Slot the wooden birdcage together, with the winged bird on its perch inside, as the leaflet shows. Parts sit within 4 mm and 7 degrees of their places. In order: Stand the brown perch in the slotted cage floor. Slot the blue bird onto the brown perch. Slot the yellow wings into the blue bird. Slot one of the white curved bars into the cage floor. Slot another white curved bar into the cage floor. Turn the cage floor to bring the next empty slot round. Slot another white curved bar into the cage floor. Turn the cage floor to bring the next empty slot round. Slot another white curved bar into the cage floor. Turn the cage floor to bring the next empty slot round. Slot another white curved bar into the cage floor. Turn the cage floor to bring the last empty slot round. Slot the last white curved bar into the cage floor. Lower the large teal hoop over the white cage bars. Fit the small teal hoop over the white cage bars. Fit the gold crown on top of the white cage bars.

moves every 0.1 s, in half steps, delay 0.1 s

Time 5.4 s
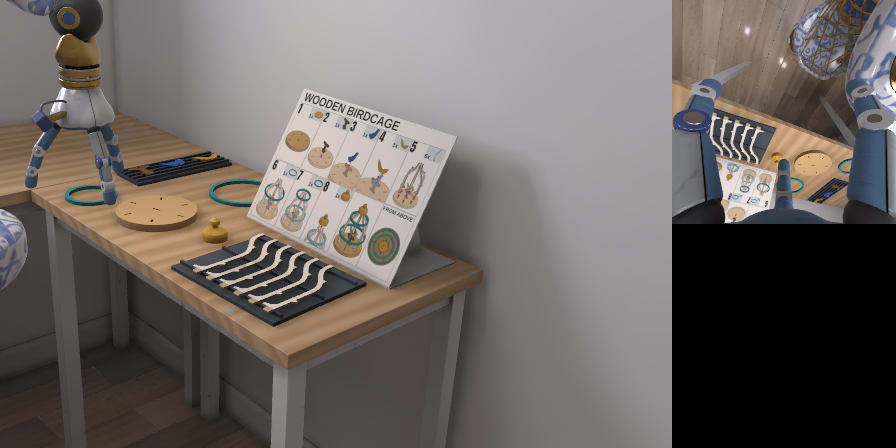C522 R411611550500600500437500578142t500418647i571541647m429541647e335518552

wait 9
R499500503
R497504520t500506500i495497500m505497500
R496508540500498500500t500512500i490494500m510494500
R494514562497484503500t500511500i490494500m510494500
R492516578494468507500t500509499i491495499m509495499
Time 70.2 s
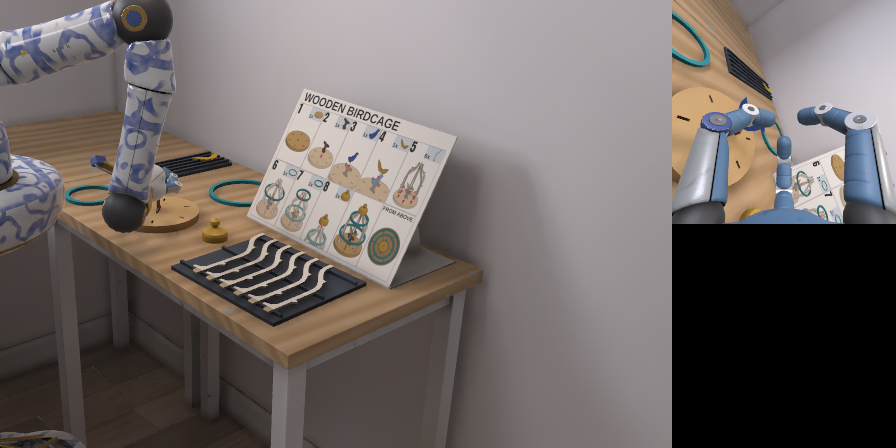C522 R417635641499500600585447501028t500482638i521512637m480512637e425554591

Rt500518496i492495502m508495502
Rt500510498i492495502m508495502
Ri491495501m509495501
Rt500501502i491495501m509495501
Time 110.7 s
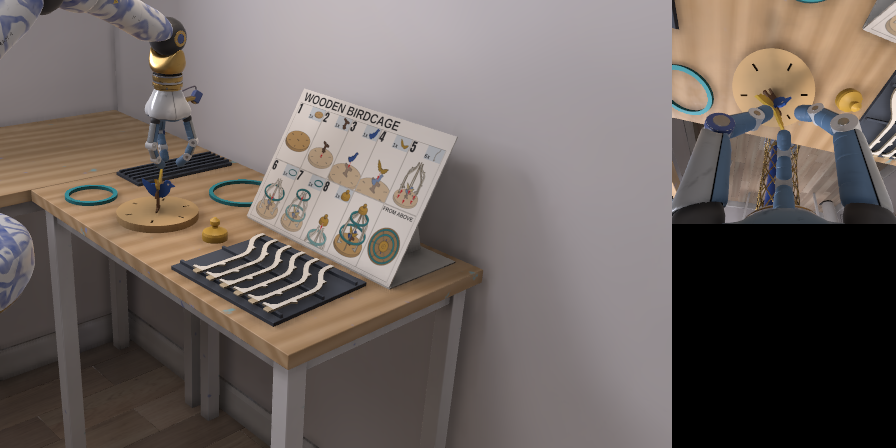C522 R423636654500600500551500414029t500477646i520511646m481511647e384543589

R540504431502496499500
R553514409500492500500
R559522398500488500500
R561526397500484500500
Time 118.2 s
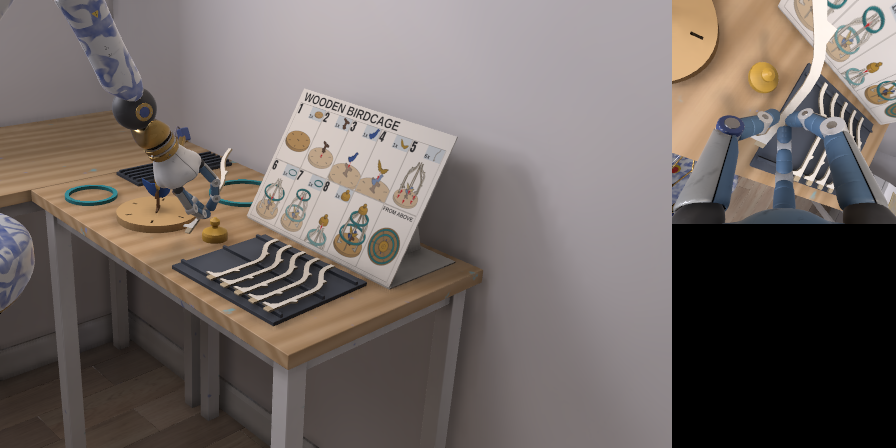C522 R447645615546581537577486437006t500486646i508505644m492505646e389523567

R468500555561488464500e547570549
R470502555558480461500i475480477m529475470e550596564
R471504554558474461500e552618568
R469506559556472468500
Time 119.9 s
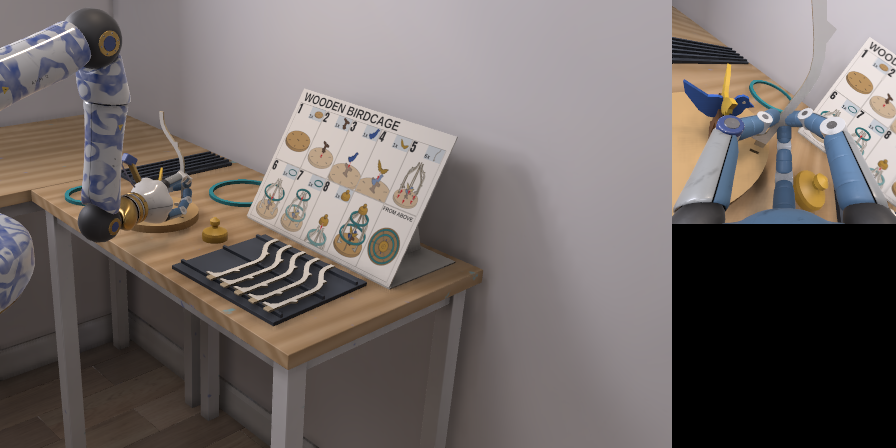C522 R432648644544505590590497456006t500486646i508505644m492505646e405563586

R497508499
R500508500498500501500
R500508500
R500508500
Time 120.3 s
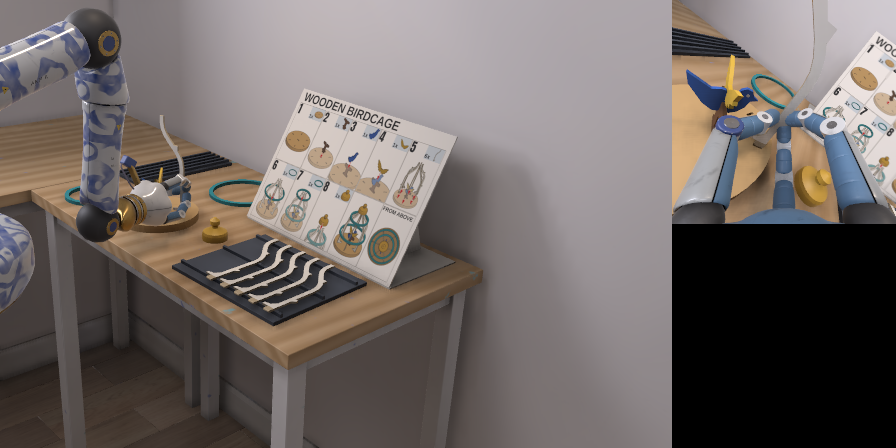C522 R431650644544508589590496456006t500486646i508505644m492505646e405563587

R500508500
R500508500
Ri479480481m526474472
R500504500
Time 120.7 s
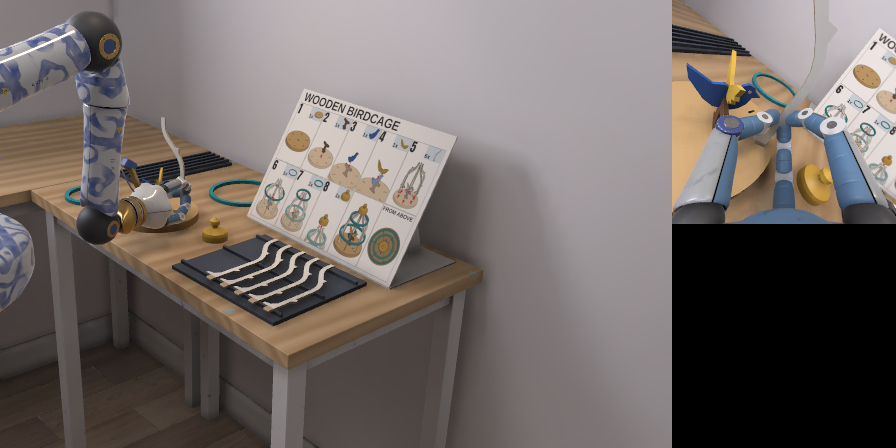C522 R431651644544509589590496456006t500486646i509505644m492504646e405564587

hold
hold
R500506500499500498500
R500512500501502497500
R500514500
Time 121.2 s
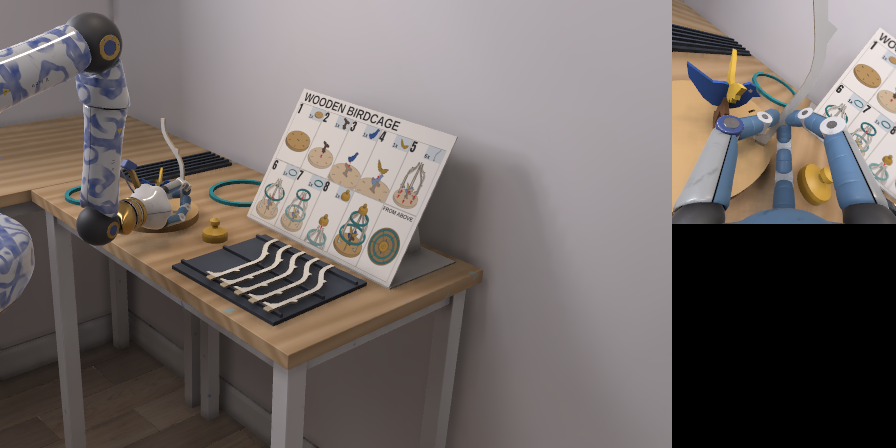C522 R431652644544508589590496456006t500486646i509505644m492504646e405565587

R499514498499500498500
R499512498i479480481m525474473
R500510500
R500506500
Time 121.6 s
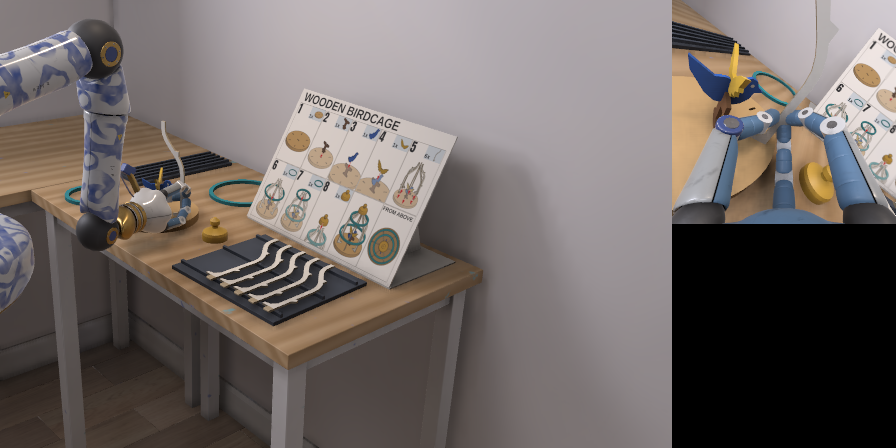C522 R431653644545506589589495455006t500486646i509505645m493504646e406567588

R500502500
Rt500533475m524474474
R500502500
hold
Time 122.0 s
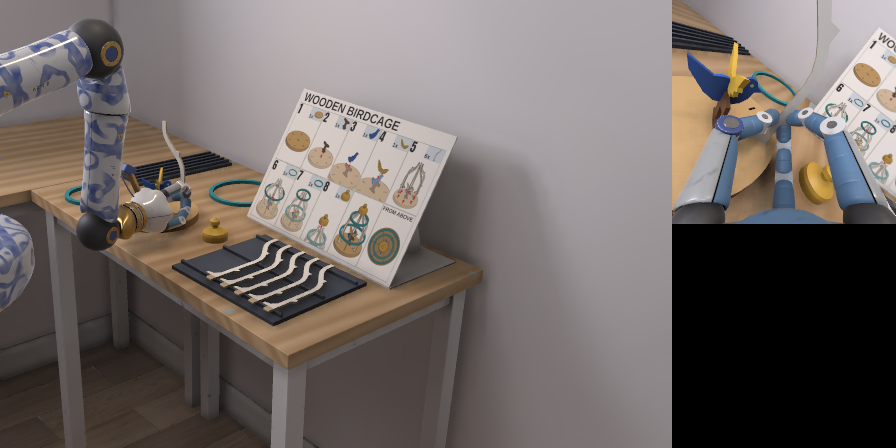C522 R431653644545507589589495455006t500486646i509505645m493504646e406567588

hold
Rt500518490i488490492m515487489
Rt500500501i499500500m501500500
Rt500499500i501500500m499500500
Rt500499499i501500499m499500499
Rt500499499i501500499m498500499
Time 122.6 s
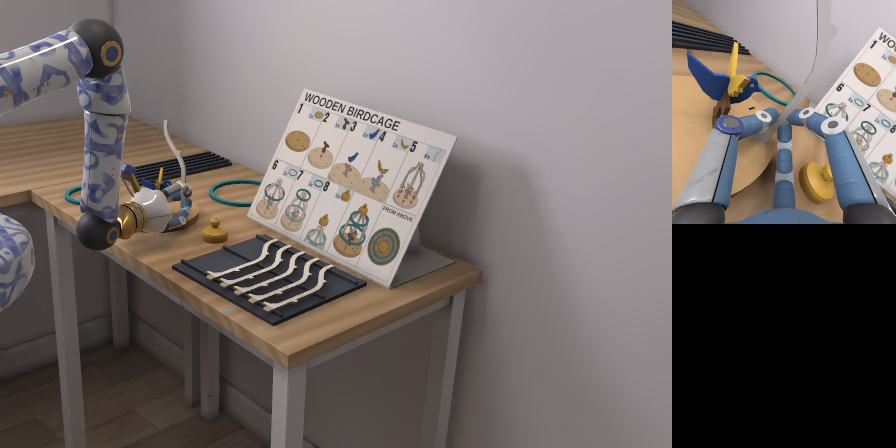C522 R431653644545507589589495455010t500484647i511507646m492506647e406567588

R498500501t500498499i501500499m497500499
Rt500492500i507504500m488506500
Rt500492500i509505501m486507500
Rt500496501m490505501
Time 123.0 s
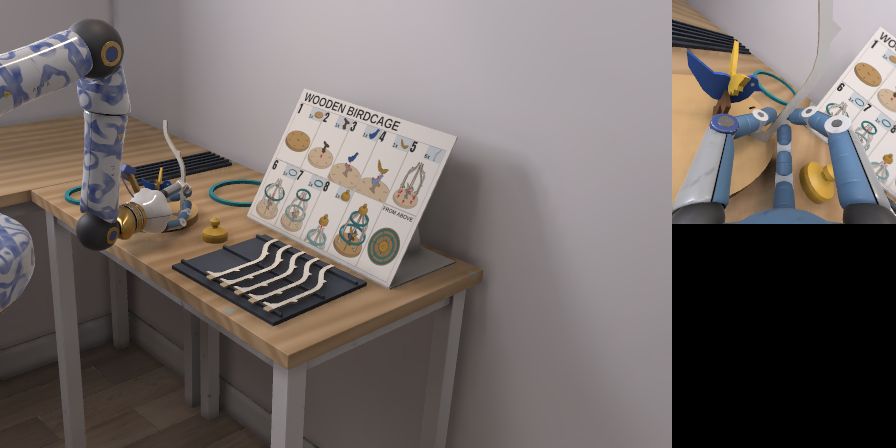C522 R431653644545507589589495455017t500480646i514508645m488507646e405567588

Ri503502501m497502500
R499498496i500500501m501500501
R496496491t500501500
R491492482m501500500e494494502
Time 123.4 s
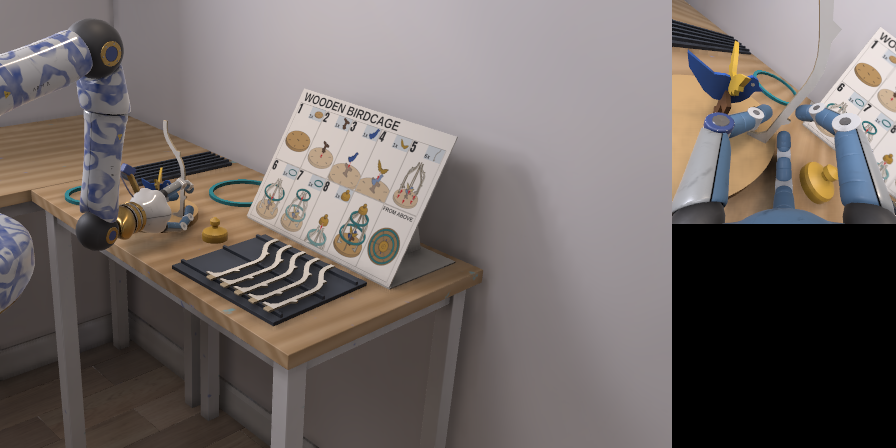C522 R431653644545507589589495455032t500476647i520512646m479512646e405567588

R486488469
R486486465498500501500
R497490465498502501500
R514490458488502507500
